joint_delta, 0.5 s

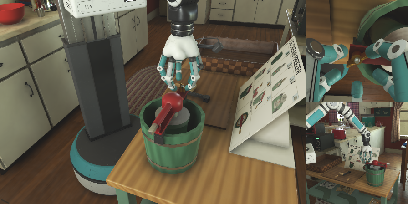R joints -7 45 92 0 43 108, 639 68 223, 0 -1 -100, -20 -98 0, 51, tips 0 -34 147, 32 -10 146, 19 26 146, -19 27 147, -32 -10 146. Torso joints 799. Camera 1132 -288 572, -73 38 -57, 49 87 -4

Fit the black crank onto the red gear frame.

R434435601502467341541t500479500i521494500m513518500r487518500l480493500
